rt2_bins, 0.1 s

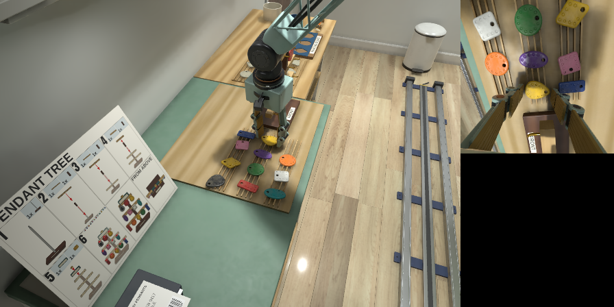R 869 -198 889, -1 -18 -98, 100 -5 0, 69. Base. Camera 479 644 1656, 40 -61 -68, -84 -55 0

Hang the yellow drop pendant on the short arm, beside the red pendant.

0 128 128 128 128 128 128 174 128 128 128
